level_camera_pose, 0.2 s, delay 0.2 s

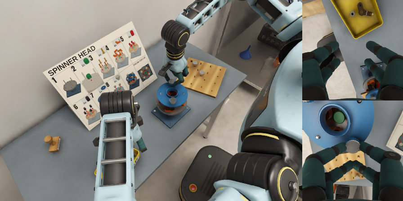R 67 582 505, 5 100 6, -80 0 61, 17, tips 18 -16 129, 19 17 130, -19 5 126, -19 -4 125. L -90 564 224, 0 100 0, -50 0 86, 46, tips 19 31 131, 19 -31 131, -19 -32 131, -19 31 131. Base. Camera 739, -4 82 56, 100 5 0
R517645376505600506420500561017t500500500i500500500m500500500r500500500 L477641306500600500450500586046t500500500i500500500m500500500r500500500 B500500500

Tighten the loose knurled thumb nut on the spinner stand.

R519645373508600500502500600002t500539472i500448444m500460457r500539457
